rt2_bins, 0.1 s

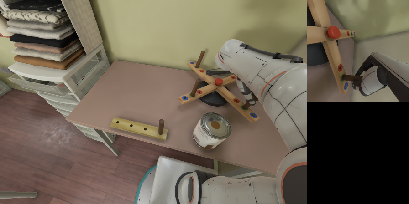R 471 -192 143, -35 -53 -77, 81 -59 4, 4, tips 19 50 176, 22 87 178, 9 64 89, -15 61 79, -31 59 72. Camera 13 175 558, 61 16 -78, 25 -97 0

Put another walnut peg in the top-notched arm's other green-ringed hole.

0 129 129 129 128 128 128 255 128 128 128 128 128 128 128 128 128 128 128 128 128 128 128
